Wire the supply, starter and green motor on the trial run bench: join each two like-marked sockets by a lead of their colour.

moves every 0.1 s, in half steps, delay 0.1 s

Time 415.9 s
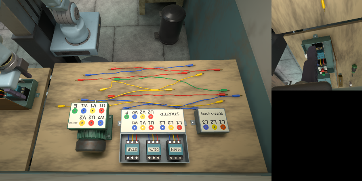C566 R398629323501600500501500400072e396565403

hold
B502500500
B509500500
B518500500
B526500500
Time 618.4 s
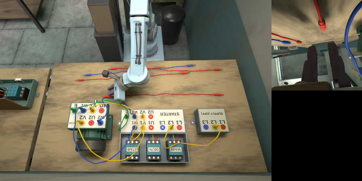C566 R461682332426567497504500400017e501603402

hold
R500500500
hold
R496504499500500500497
R491512496
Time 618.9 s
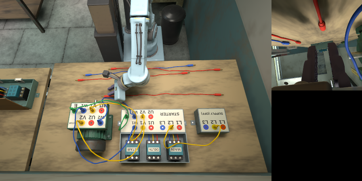C566 R461682332426567496505500400017e501603402

R484522495
R479530491500498500500
R481532492
R488528497
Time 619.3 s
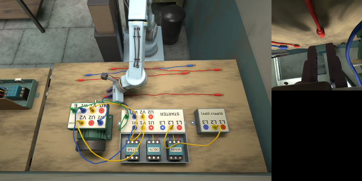C566 R457687330426567496506500400014e500605399

R496520499
R500514500
R502510501
R500504500
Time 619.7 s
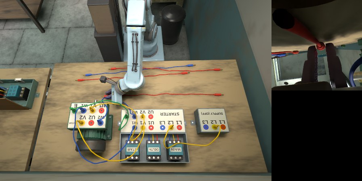C566 R456692330426567496506500400014e499606396

hold
hold
R500502500500500500493
R500502500500500500493
R500502500500500500494
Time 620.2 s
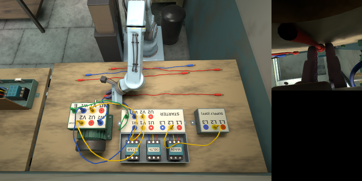C566 R456692330426567496506500400011e499607395

R500502500500500500494
R500502500500500500495
R500502500501500498495
hold
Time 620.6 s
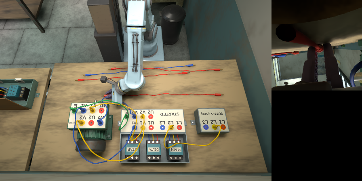C566 R456692330426567495506500400010e499607395

R500502500500500500500
hold
hold
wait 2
R500496500501502496500
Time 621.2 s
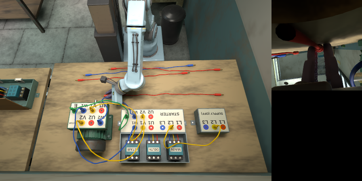C566 R456692330426567496506500400010e499607395

R501488503500506493500
R499476504500512488500
R500466507499518483500
R502456508498522477500
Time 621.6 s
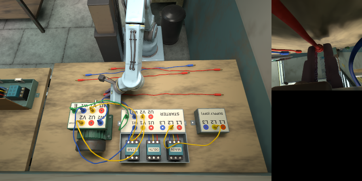C566 R456688331430572501499500400010e498606397

R502450511498524474500
R501446510498526474500
R501444510497526476500
R501442510495526475500
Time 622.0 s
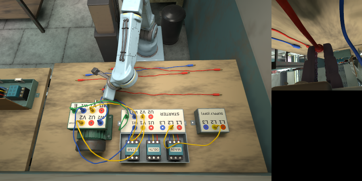C566 R456677333446584510481500402010e497604401

R501442510493526474500
R501446510492526476500e486496515
R502444508489526476500
R502442508489526476500
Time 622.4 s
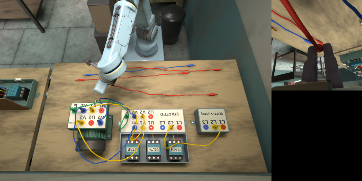C566 R457664335466593514462500407010e495603405

R502444508489526476500
R500444507487526477500
R501444506485526478500
R504444505485526478500
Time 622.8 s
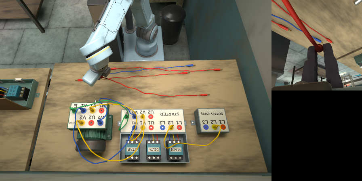C566 R457652336485598509445500417010e494602408

R502444504484524480500
R501444503483524482500
R503442502483526482500
R503442502482526481500
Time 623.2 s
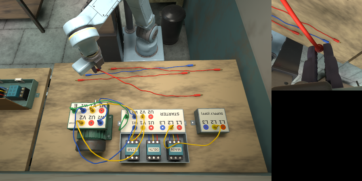C566 R458639337501600499430500429010e493602410

R503444499480526482500
R502444497479526484500
R503442495478524486500
R503442492477524487500
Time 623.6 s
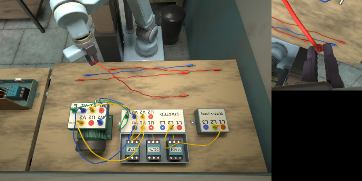C566 R458626337512598482417500444010e492601412

R503444488477526487500
R502444482476526486500
R503448478476526489500
R502454468475526491500
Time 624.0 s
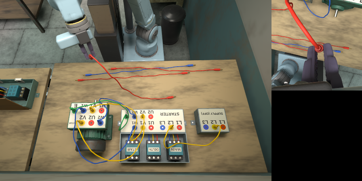C566 R459614334516591463408500461010e492600414

R505460460474526492500
R504470450474524495500
R504476443474524495500
R503480433479522496500
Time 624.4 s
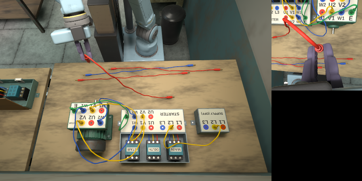C566 R460606324511582444402500480010e493600415

R506484425483516496500e486512467
R508502419488510500500e480518454
R506520422e484522449
R508548433
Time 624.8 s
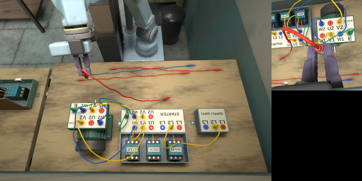C566 R461604308506575434400500490010e491603408

R503572452
R503590471
R503596485
R501594496
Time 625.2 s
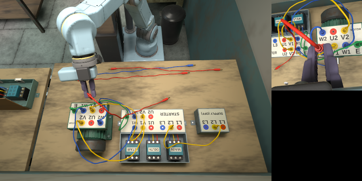C566 R462621298506575434400500490010e491604403

R499586497
R500572500
R500558500
R500542500
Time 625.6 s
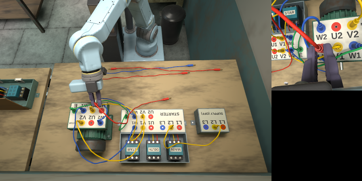C566 R462639298506575434400500490010e492603406

R501530498
R500522500
R500516500
R500510500
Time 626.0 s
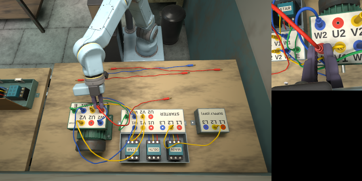C566 R462645297506575434400500491010e492603406

R500506500
hold
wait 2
R500502500
R500504500
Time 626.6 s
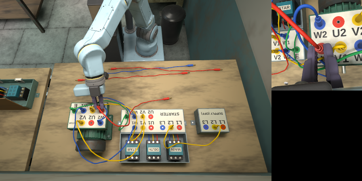C566 R463646297506575434400500491010e492603406

R500508500
R499510502
R500510500
R500510500
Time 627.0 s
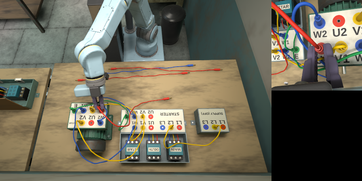C566 R462647298506575434400500490010e492603406

R500510500
R500508500
hold
hold
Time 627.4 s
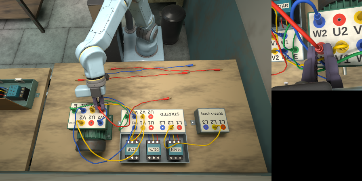C566 R463649298506575434400500490010e492603406

R500510500
R500516500
R498520499
R498524499
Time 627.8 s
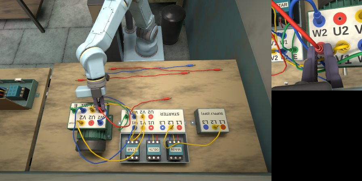C566 R463650298506575434400499490010e492603406

R498528499
R498524499
R498522499
hold
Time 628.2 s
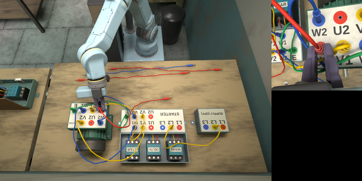C566 R463651298506574433400499491010e492603406

hold
R498516499
R498510499
R500504500
R500500500
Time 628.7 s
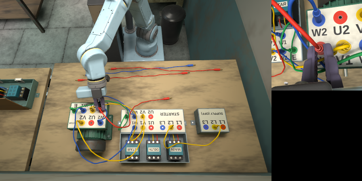C566 R463651298506574433400500490010e492603406

R500498500
hold
hold
R500498500498500499510
R500498500498500499507
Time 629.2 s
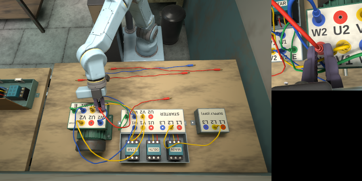C566 R463651298506575434400500490010e492603406

hold
hold
hold
R499500502
R500492507
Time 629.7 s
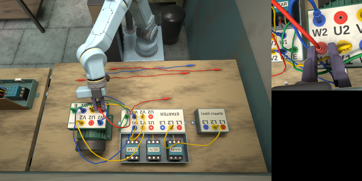C566 R463651298506575434400500490017e492603406

R501482513
R502470523502502501500
R504460534504504501500
R511458541507508500500
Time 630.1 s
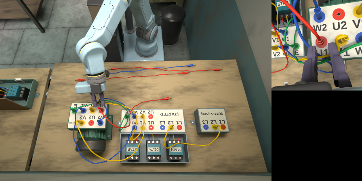C566 R463646302505575434400500492017e493602408

R520464542513512502500
R530476539519518500500
R540488531523522498500
R546498525526524498500
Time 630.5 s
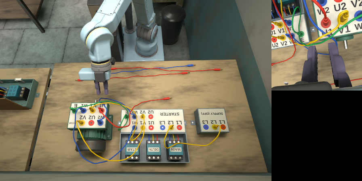C566 R468639310499582443400500503017e499599415

R550506519526526498500
R551512514527526496500
R550516511526526493500
R549518509526526493500
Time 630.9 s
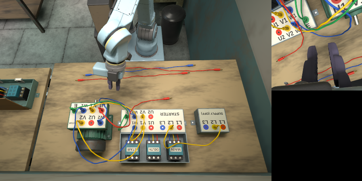C566 R479641315491592461403500522017e503599414

R551518507524524492500e503508471
R552520505524524492500e500510467
R547520505523526491500
R551522502522526488500
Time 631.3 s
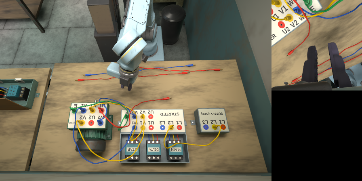C566 R490645316491598481409500541017e504601408

R550524504523524487500
R548526503523524487500
R547526502522526485500
R546528504521526483500
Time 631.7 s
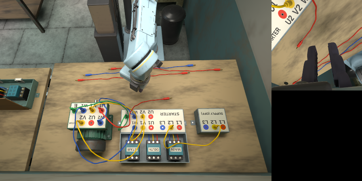C566 R501650317499600499419499558017e506604400

R544530505519524482500
R543532504519526482500
R541534503518526480500
R541536503516524479500
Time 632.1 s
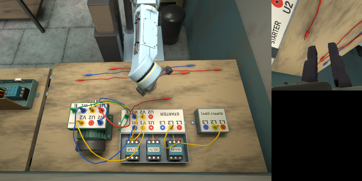C566 R510657318513598513432500573017e507607394

R540536505516524479500
R537538503516526479500
R532540502514526478500
R531542504513526477500
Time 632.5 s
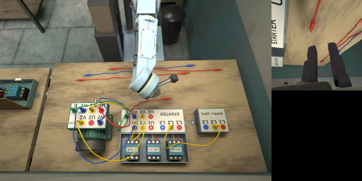C566 R519665319531593520447499585017e507609390

R528542504511526476500
R525540502508526477500
R521538502508526477500
R517534504509524475500
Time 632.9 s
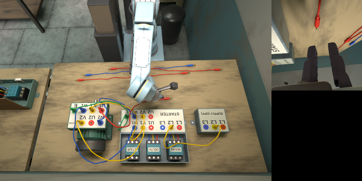C566 R525674320551584519465500594017e506610388

R511530502507524476500
R509526501504524476500e481502500
R509522501504520479500
R504518501503516485500
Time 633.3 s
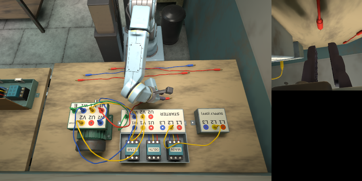C566 R528680320568572512482500598017e503610388

R504512501501510491500
R502506501500506493500
hold
R500500500500500500500
